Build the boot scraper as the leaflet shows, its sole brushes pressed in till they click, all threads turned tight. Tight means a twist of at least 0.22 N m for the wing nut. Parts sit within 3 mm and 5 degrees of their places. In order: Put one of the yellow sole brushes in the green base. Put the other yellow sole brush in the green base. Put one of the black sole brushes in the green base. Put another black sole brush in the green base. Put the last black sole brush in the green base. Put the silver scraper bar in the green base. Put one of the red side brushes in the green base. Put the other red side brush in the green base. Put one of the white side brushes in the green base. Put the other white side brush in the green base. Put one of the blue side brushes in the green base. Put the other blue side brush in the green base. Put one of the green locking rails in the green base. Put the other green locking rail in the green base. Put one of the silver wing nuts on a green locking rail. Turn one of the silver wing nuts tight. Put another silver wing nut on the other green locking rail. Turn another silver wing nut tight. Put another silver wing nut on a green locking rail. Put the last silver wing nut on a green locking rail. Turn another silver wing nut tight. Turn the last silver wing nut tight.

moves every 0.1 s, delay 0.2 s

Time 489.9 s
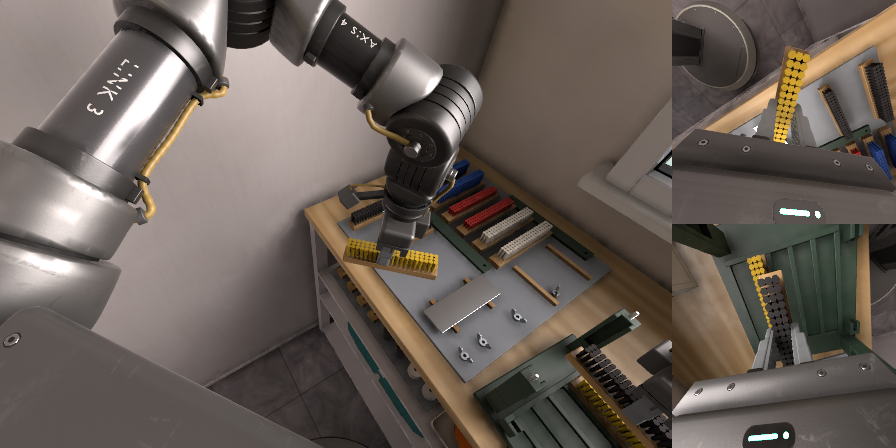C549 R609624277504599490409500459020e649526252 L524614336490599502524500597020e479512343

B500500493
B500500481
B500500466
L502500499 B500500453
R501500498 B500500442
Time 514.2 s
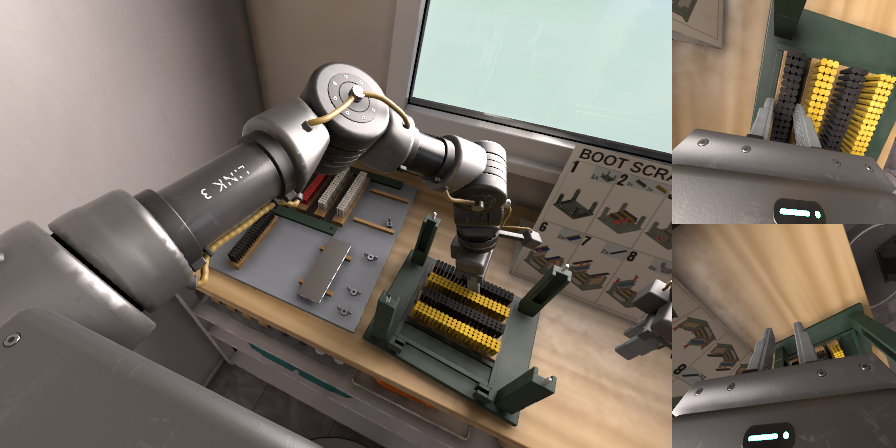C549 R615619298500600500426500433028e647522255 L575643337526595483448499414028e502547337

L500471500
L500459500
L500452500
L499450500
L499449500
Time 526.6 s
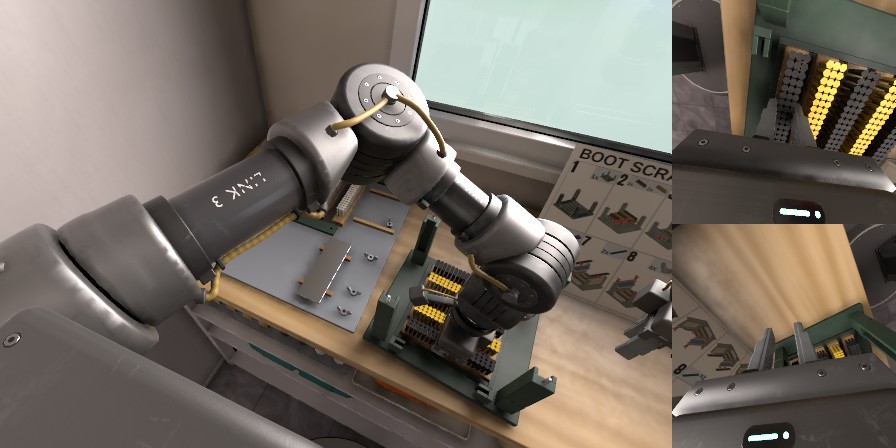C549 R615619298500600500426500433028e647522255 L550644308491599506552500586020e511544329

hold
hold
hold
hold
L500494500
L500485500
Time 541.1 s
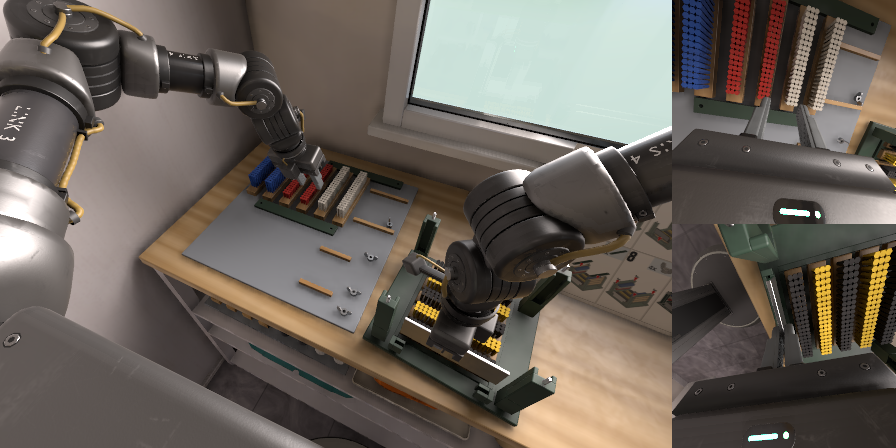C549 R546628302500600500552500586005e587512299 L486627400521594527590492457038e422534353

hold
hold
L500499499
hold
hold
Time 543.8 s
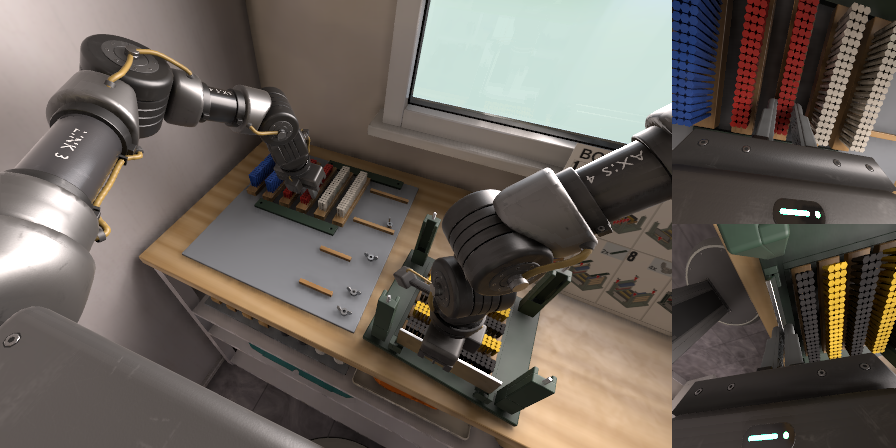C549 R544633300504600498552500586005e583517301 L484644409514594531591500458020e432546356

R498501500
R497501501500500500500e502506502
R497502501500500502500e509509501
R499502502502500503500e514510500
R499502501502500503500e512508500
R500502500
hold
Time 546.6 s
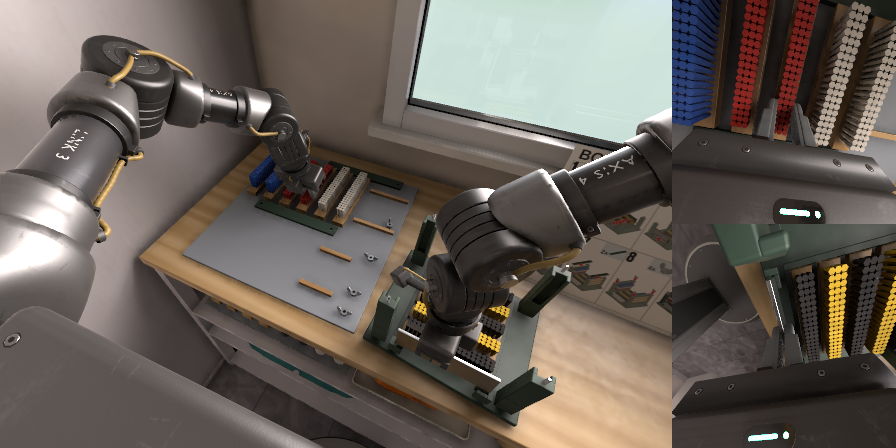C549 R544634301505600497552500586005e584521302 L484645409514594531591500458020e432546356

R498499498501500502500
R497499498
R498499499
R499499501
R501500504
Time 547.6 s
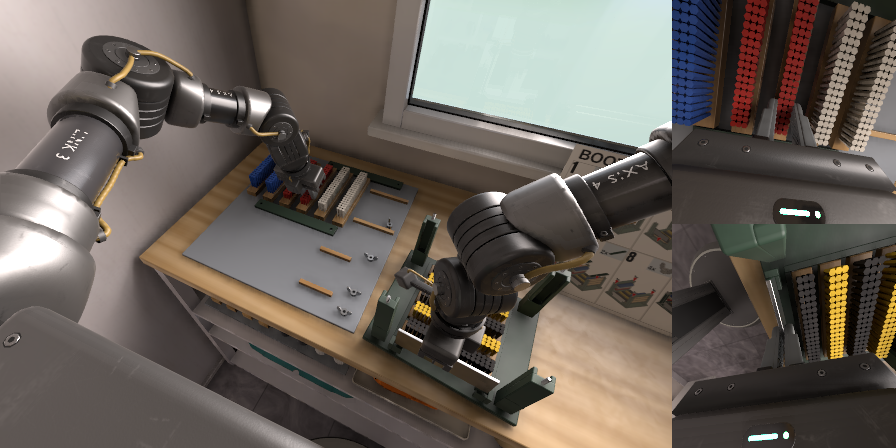C549 R544634301501600498551501586005e588522302 L484645409514594531591500458020e432547356

hold
hold
R500497499
R500493499
R500490500
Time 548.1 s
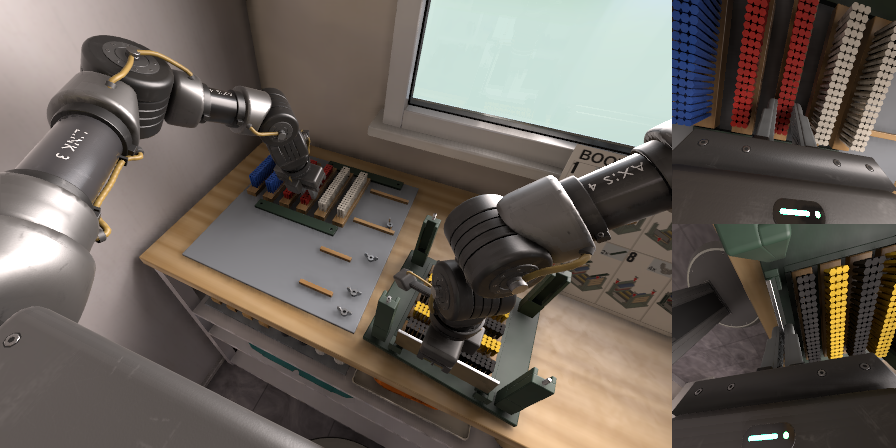C549 R544635300502600499551500586005e587522302 L484645409514594531591500458020e432546356

R500489500
R500492500
hold
hold
hold
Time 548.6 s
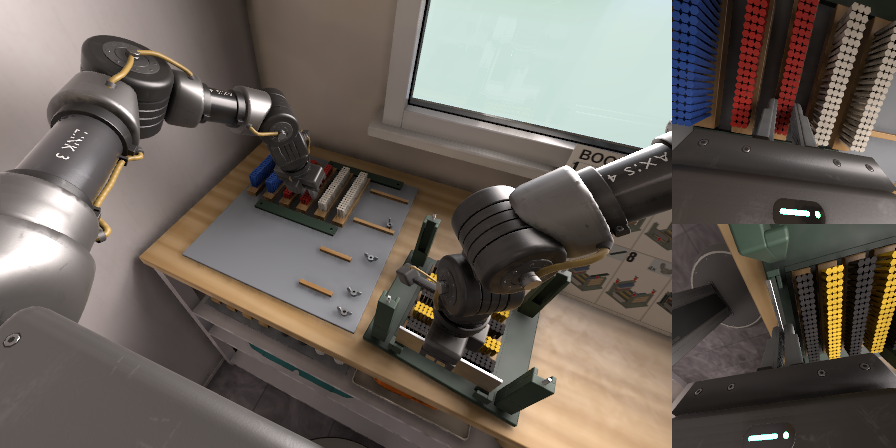C549 R544631300500600500552500586005e588519301 L484645409514594531591500458020e432546356

R500501500499500499500
R500502500499500497500
R501502499498500496500
R501501499498500496500
R501502499
R501502499
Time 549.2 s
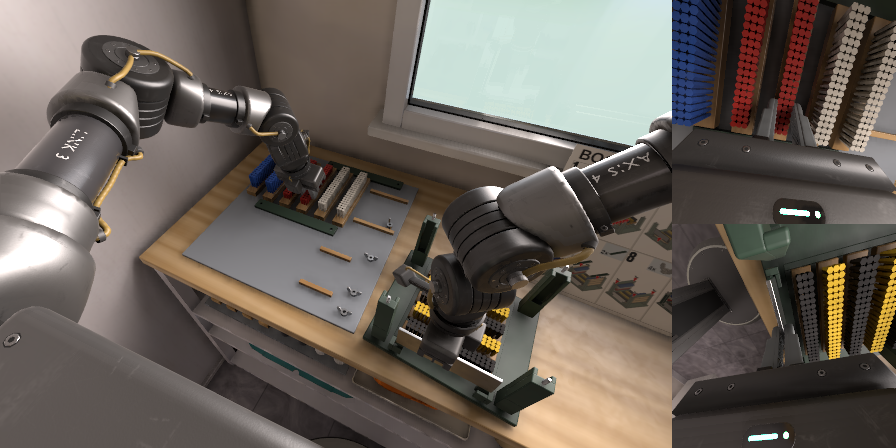C549 R544632300504600497552500586005e586520302 L484645409514594531591500458020e432546356

R501501498
R499500497
hold
R499499499
R501499501
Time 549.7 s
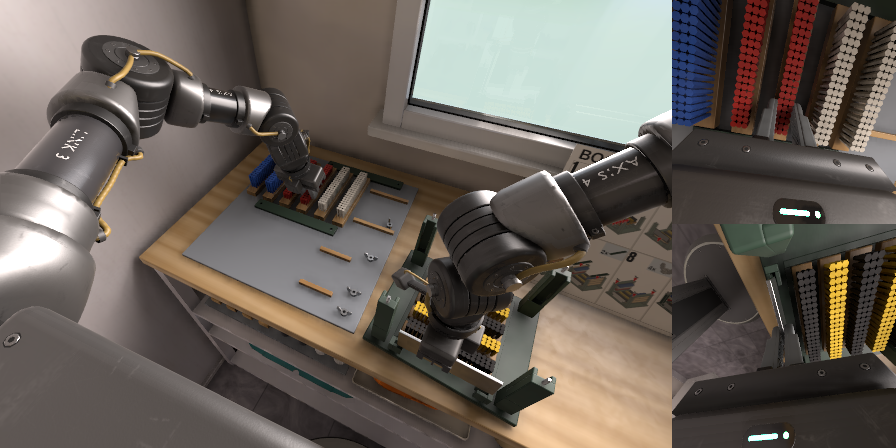C549 R544633299505600498552499585005e584520302 L484645409514594531591500458020e432546356

R502499504
hold
R501499502
R499500502
R496501501501501500500
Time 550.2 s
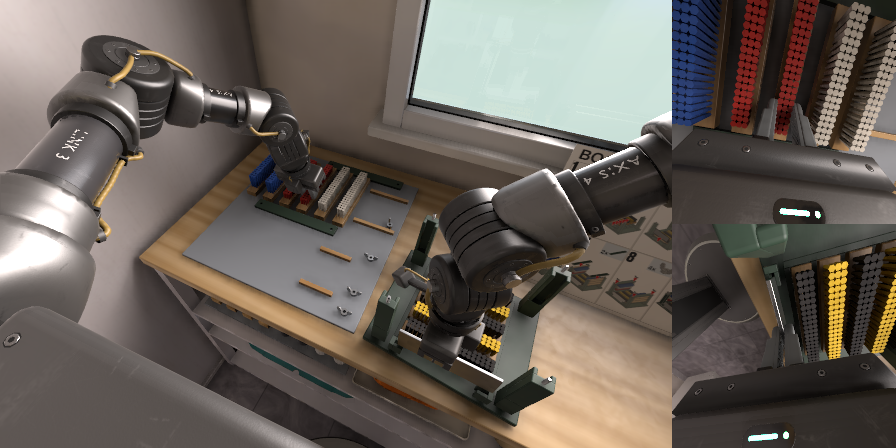C549 R544633300505600496551501586005e585521302 L484645409514594531591500458020e432546356

R497501501502501502500
R499501500503500504500e506500498
R499500498
R498499497501500502500
R498499498
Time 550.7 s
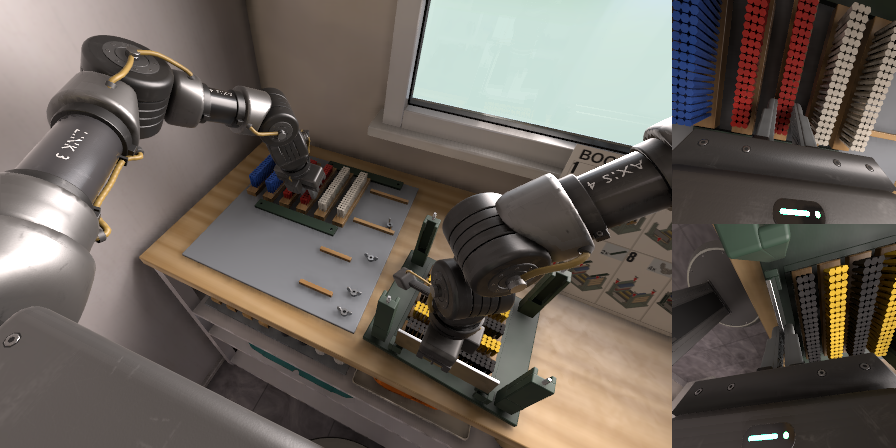C549 R544634300501600499552500586005e586521302 L484645409514594531591500458020e432546356

hold
R500500502
R501500504
R502500504
hold
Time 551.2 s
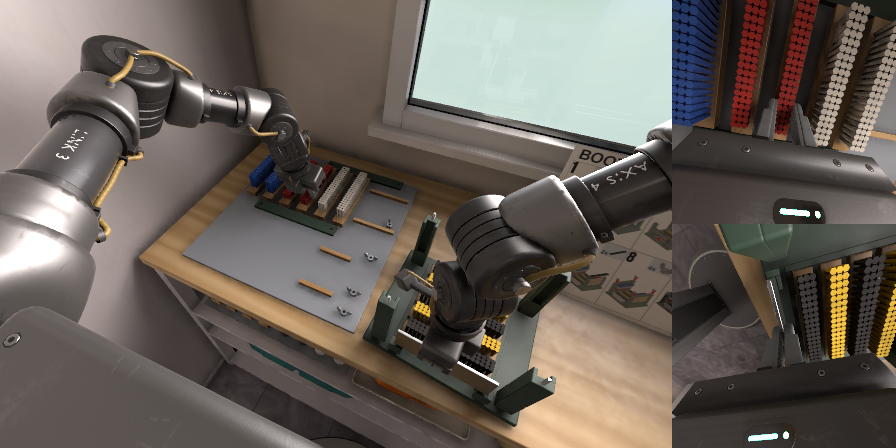C549 R544634300501600499552500586005e587521302 L484645409514594531591500458020e432546356

R500501501
R500501499
R500501499
hold
R500499499500500500500
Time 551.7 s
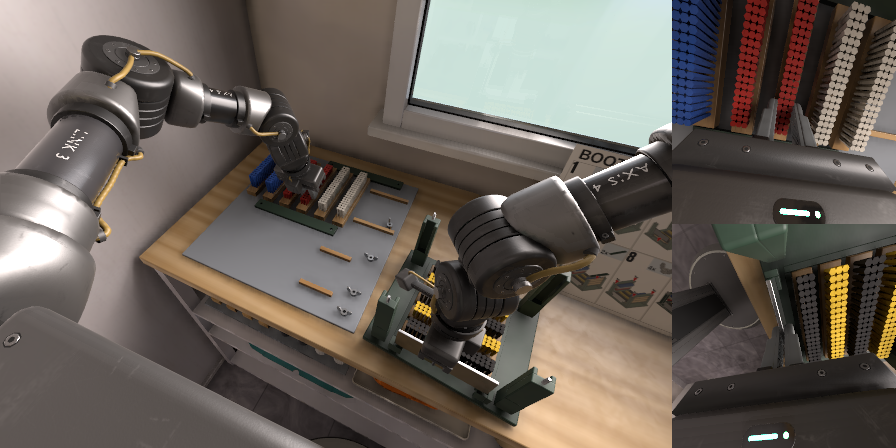C549 R544635300500600500552500586005e588522302 L484645409514594531591500458020e432546356

hold
R500500500
R500507500
R501513499
R501512499
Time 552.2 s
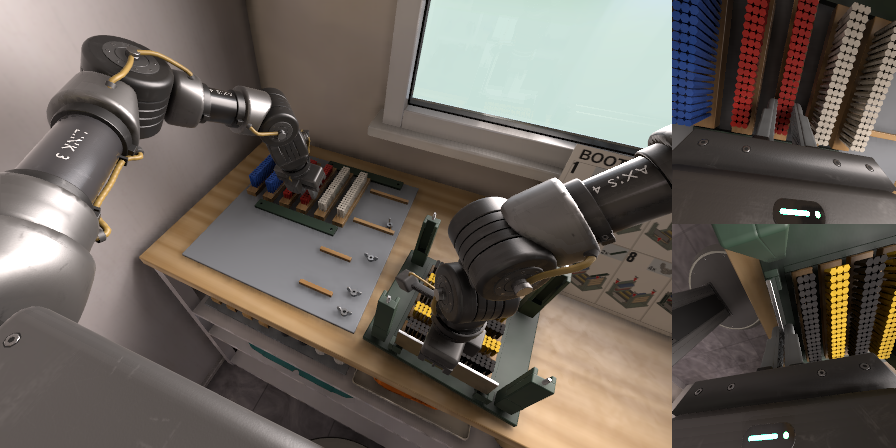C549 R544636300500600500552500586005e588523302 L484645409514594531591500458020e432546356

R500507499
R500502500
hold
hold
hold
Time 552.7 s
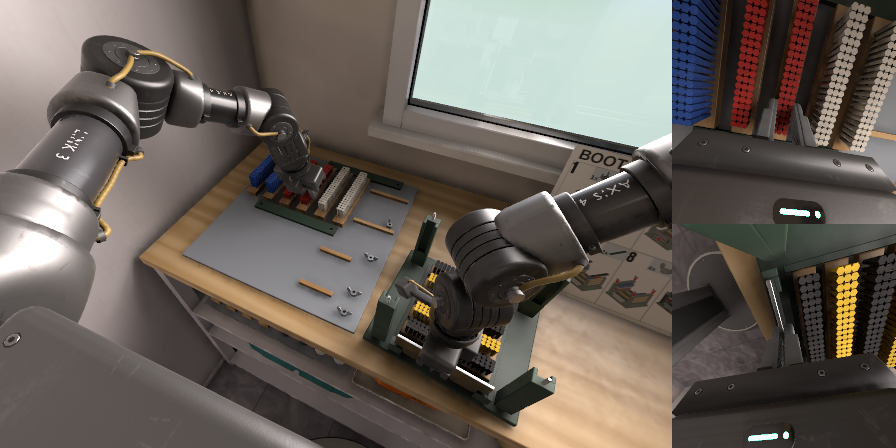C549 R544640300499600500552500586005e588527303 L484645409514594531591500458020e432546356

hold
R500501499500500499512
hold
hold
R500500500
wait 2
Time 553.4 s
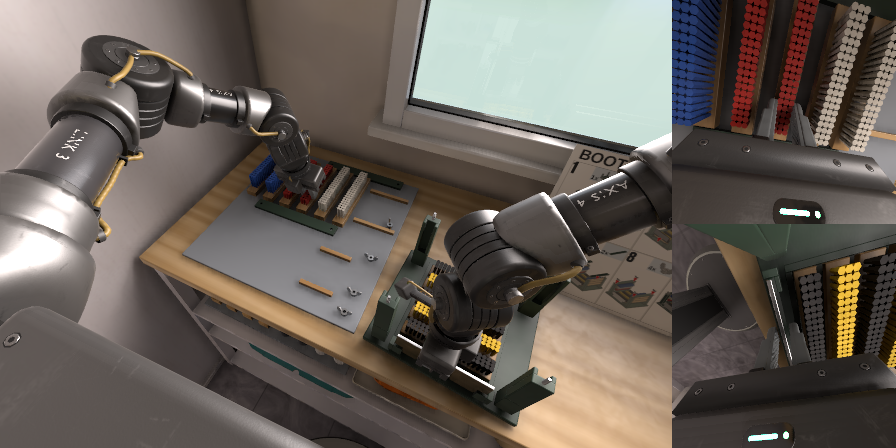C549 R544640300500600501552500586017e588527303 L484645409514594531591500458020e432546356

hold
hold
hold
hold
R500501500
hold
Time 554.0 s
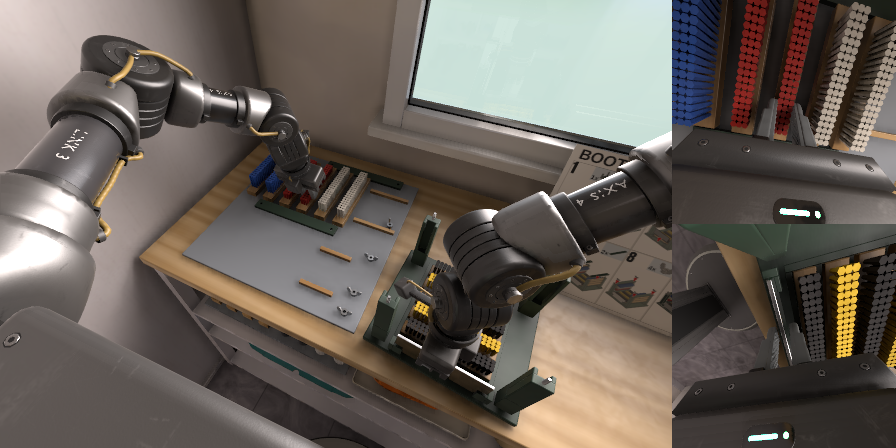C549 R544640300500600500552500586017e587527303 L484645409514594531591500458020e432546356

hold
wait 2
R500496500 L500492500
R500490500 L500482500
R501480499 L501467499500500499500
R500471499 L504458495500500497500
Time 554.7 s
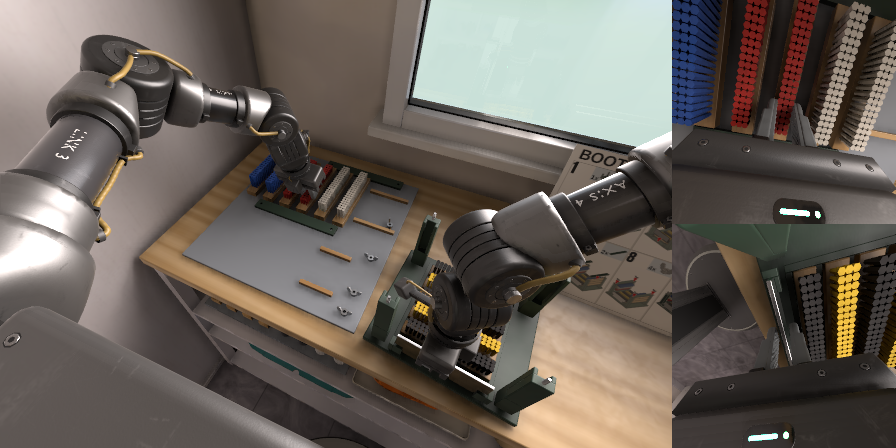C549 R544640300500600500552500586017e587527303 L484644408514594531591500458020e432546356

R500465499e502467489 L514462484499499491500
R500461499e502464486 L525475471498498484500
R500460500e504463483 L534488460496497478500
R500460501499501500500 L539493455495497474500
R501462505499505500500 L541495453493498473500
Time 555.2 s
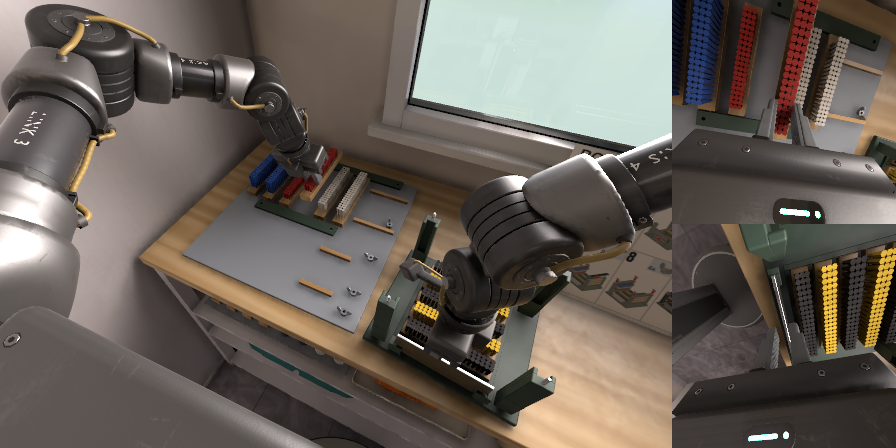C549 R544625300500600501552499586017e589513299 L490627402525592530591489459020e423538354

R503463511500510500540 L541493452492498473500e475525493
R506466519500517500540 L540489452492499473500e479524493
R508469526500523500540e507482486 L539483453492499473500
R510472533500530500537 L536472456491500476500
R511473540500535500500 L533459461491500478500
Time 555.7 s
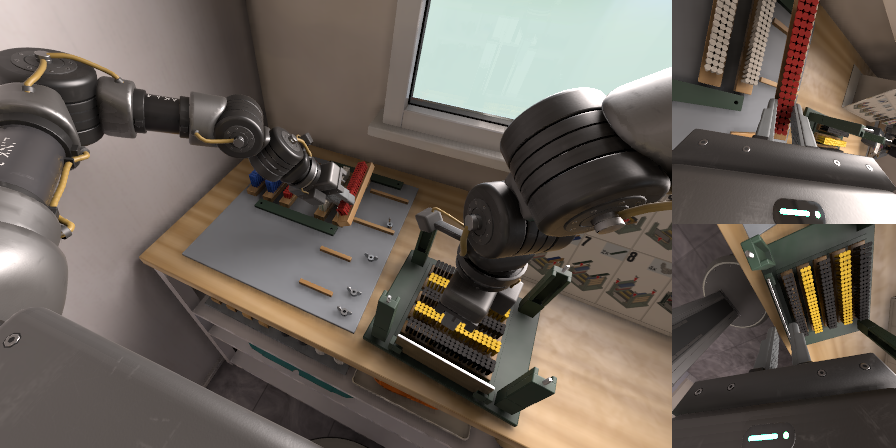C549 R545604305500600500563500577023e593497289 L511622378564574522576444467020e410547350

R512476542500538500500 L530454463491501480500
R513475544500539500500 L530452463491502480500
R513475543500538500500 L532463459491503479500
R512476542500537500500 L534476456489503477500
R511478539500535499500 L536483453488504476500
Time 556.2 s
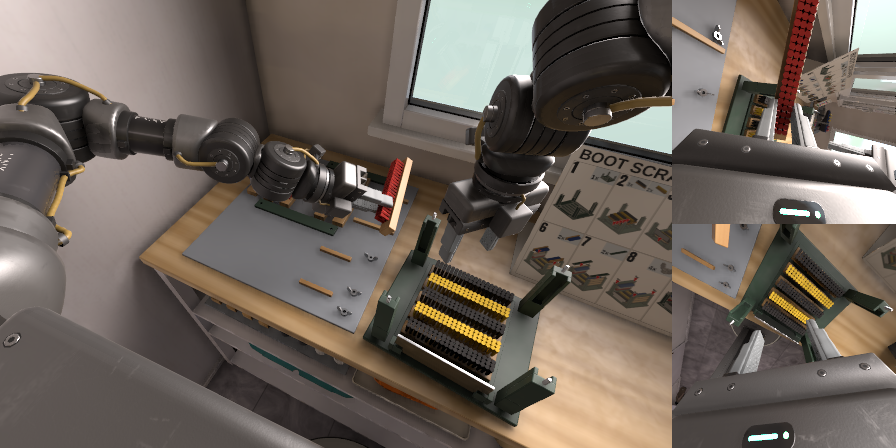C549 R551590325500600500597500525060e594494286 L528603357588547512548415478020e406554348

R510481535501530499500 L535485453488505476500e525547499
R507485525501522499500 L531488458489505479500
R505490514501514500500 L524492466491504483500
R503495506 L514496479494503490500
R501499502 L505498492498501496500
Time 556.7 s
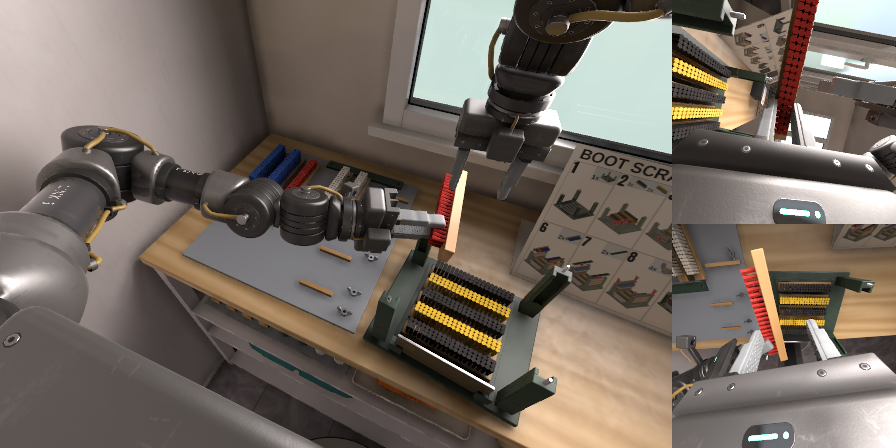C549 R556579344500600500595500468060e587495289 L546593334600510500510401495020e416574348

hold
hold
hold
hold
R501505499
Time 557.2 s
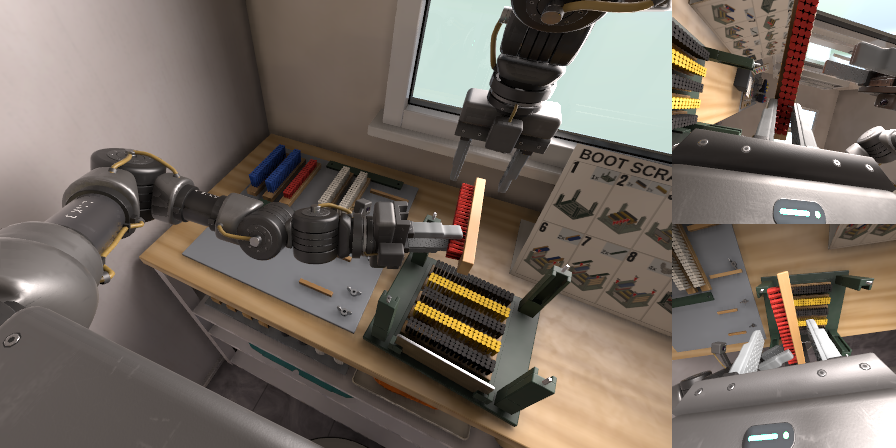C549 R557578346500600500593500463060e586495290 L549592329600500497500400500020e420581347

R501510499499500500500
R502518499e502507504
R502523500
R501525500 L500500500
R501523500
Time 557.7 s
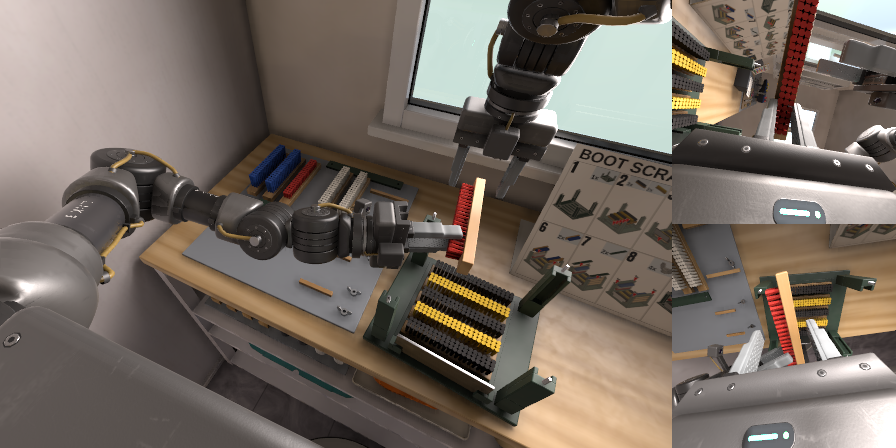C549 R557582345500600499593500463060e586497291 L549592329600500497500400500020e420581347

R500518499
R500511499
R500505500
hold
hold
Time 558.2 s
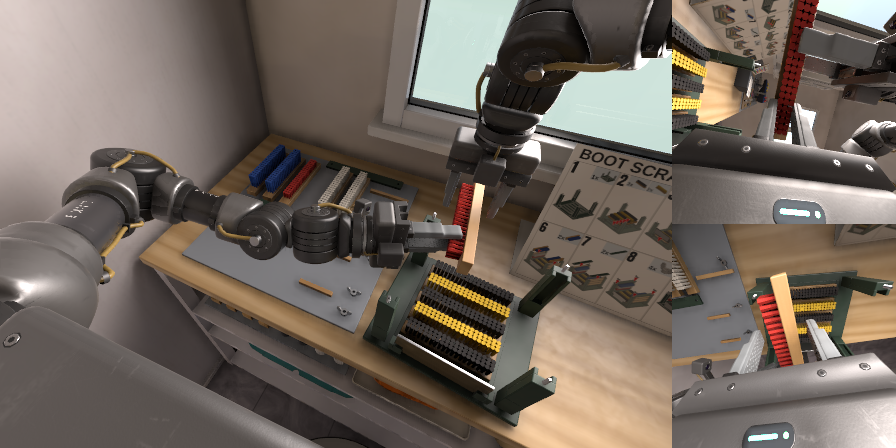C549 R557593345500600499593500463060e588503294 L549592329600500497500400500020e419581347

R500499500500500500460
R500499499500500500460
R500500499500500500460
R500500500500500500460
R500500500500500500461
hold
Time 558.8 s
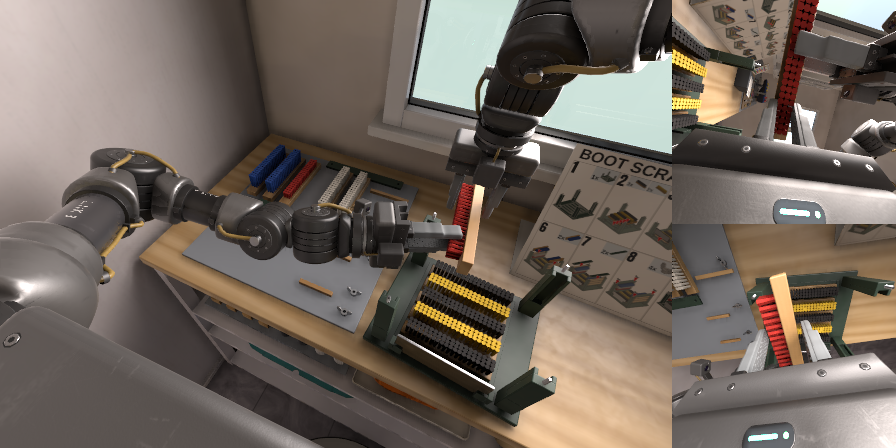C549 R558593345500600499593500463039e589503294 L549592329600500497500400500020e420581347

hold
hold
L500500499500500500521
hold
hold
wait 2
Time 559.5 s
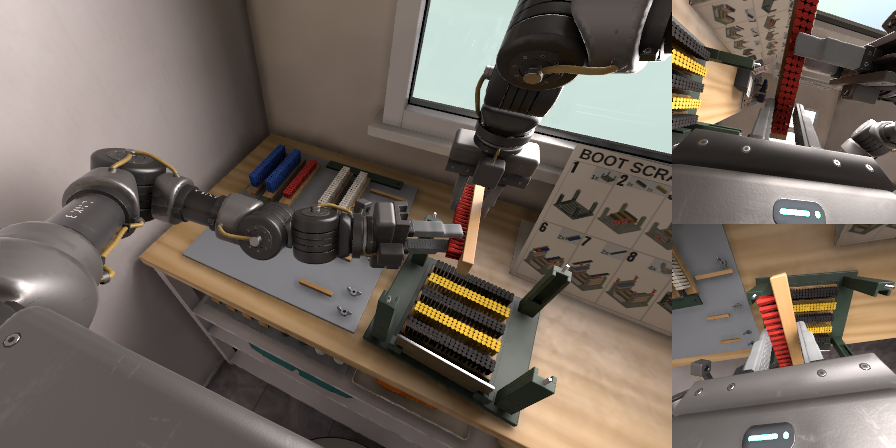C549 R558593345500600499593500463035e589503294 L549592329600500497500400500034e420581347

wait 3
R501499499 L493500500
R502499499 L485500501
R502500498500497500500 L472499501
R501501496500491500500 L464499502501500501497
R498501495500482500500 L472499512505499506500
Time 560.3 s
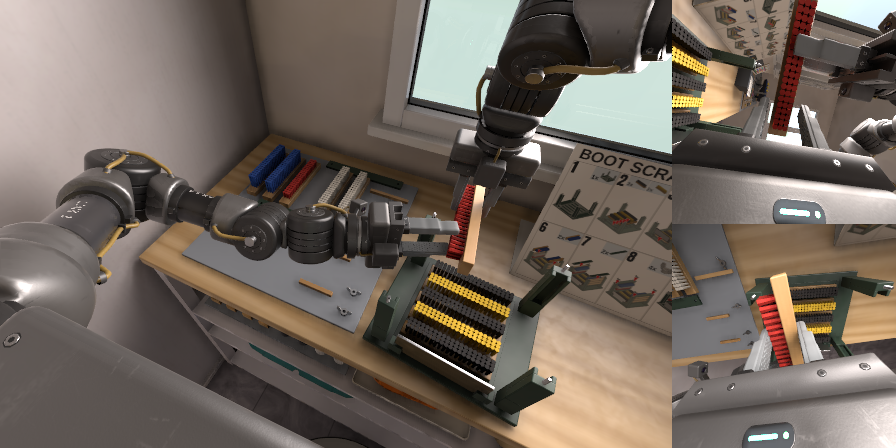C549 R558593345500600499593500463035e589503294 L546592329600501497501400500041e416581346

R494502494500472500500 L486498523510497512500e486466505
R491504493500464500500 L497500533514496517500e499456512
R490505492500459500500 L499504540517496522500e505453513
R489504492500457500500 L497509543518497524500e509454512
R487504492500456501500 L493512543517498525500e513456511
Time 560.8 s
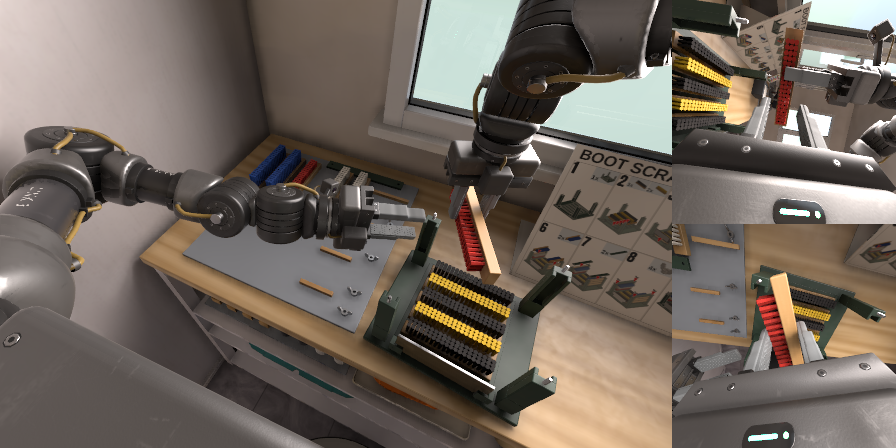C549 R556595343500600499600500502035e588501293 L535592338599515502516402488038e406568346

R487504491500457501500 L489518542516499525500e516462509
R488504492500457500500 L486524543516500526500e519467508
R488504492500456500500 L483530543515502526500e523472508
R488505492500456500500e491497499 L480534539513503526500e524477507
R488504492500456500500e494500500 L472533536512503527500
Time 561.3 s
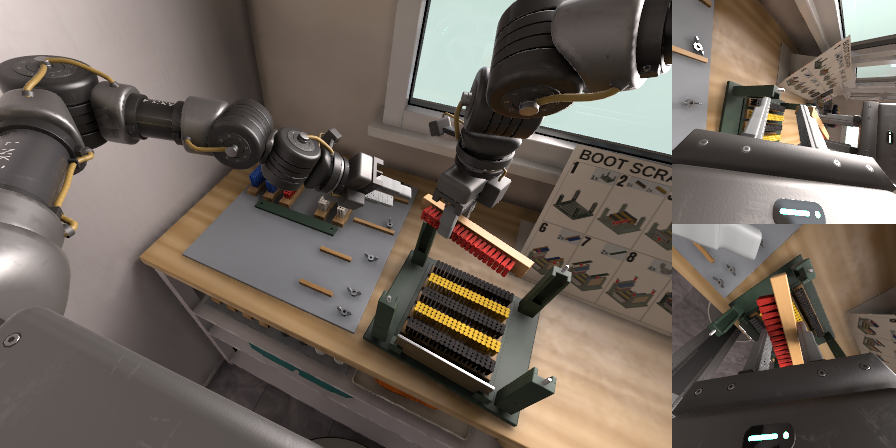C549 R550597339500600500569500572035e583497292 L531600360583554515555426461038e412548351

R488505492500457500500 L466528532511503527500
R488505492500457500500e494500501 L458524527510503526500
R487504491500456500500e495501502 L452520524508504526500
R487504491500456500500e495501502 L445518522506503525500
R488504492500457500500e495502502 L441516523504501523500
